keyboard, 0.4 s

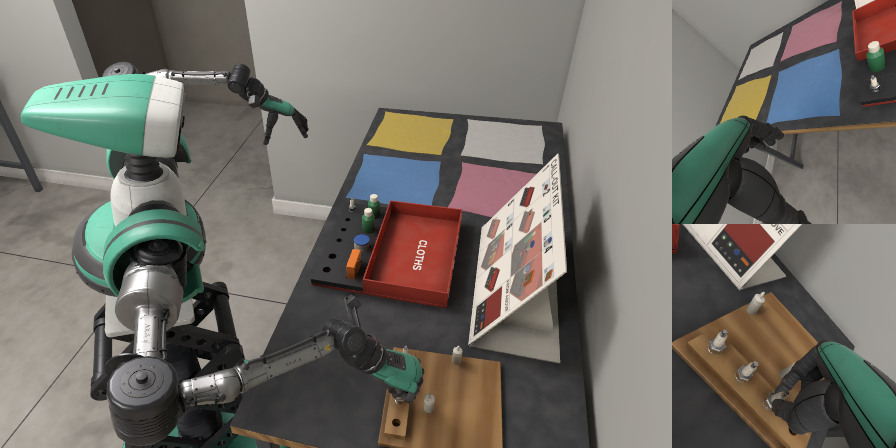R 79 920 609, 0 100 0, 100 0 2, 0, tips 14 38 124, 16 55 125, 6 45 63, -10 41 57, -22 41 52. L -190 785 1389, 0 100 0, -95 0 -30, 96, tips 15 12 123, 21 -106 124, 4 -106 125, -13 -107 122, -28 -104 102. Base. Camera 975, -3 63 78, 100 5 0

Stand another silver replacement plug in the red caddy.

R> a2 r39 w4 thumb 0 0 -1
